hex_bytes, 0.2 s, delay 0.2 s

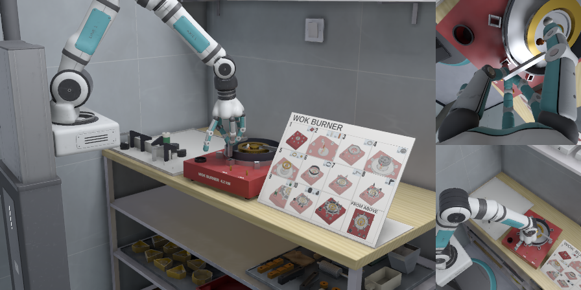R 40 470 1688, 9 99 9, 74 0 -67, 4, tips 0 -11 146, 89 -29 145, 6 9 146, -6 7 147, -90 -29 145. Base. Camera 626, 0 28 96, 100 1 0

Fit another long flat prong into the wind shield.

80280A82981380C7C0FFF800800800800800800800800800800800800800800800800800800
